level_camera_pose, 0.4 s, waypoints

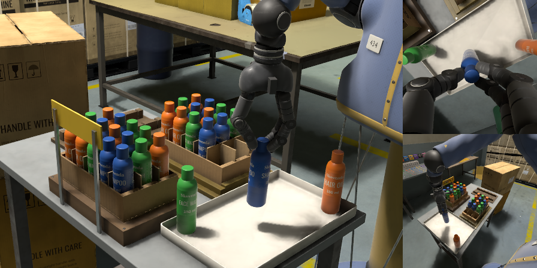R 144 483 1071, 0 100 0, 99 0 17, 16, tips 0 -20 176, 15 20 178, -15 19 178. Base. Camera 706, 1 40 91, 100 -3 0
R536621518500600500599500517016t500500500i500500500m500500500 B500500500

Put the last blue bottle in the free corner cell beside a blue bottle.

R533606525501600500589499546002t500508497i500493498m500492498
